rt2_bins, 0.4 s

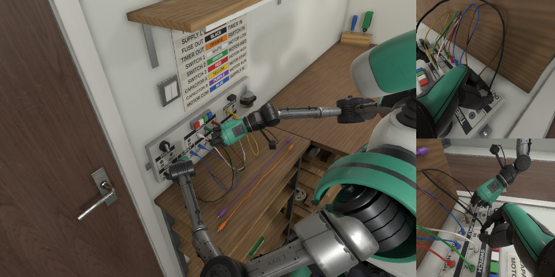R 565 43 191, 83 10 -56, -2 99 14, 0, tips 13 36 125, 16 58 126, 7 44 67, -10 42 59, -21 41 53. L 628 216 117, 82 18 -54, 8 90 42, 3, tips 16 -34 125, 16 -60 127, 7 -45 63, -10 -43 56, -22 -41 51. Base. Camera 25 596 831, 56 -54 -63, -74 -66 -9

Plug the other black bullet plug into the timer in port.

0 127 160 128 128 128 128 255 128 128 128 128 128 128 128 128 128 128 128 128 128 128 128 89 144 164 123 125 151 233 127 130 128 127 126 127 128 129 133 128 130 133 128 130 132 128 128 128
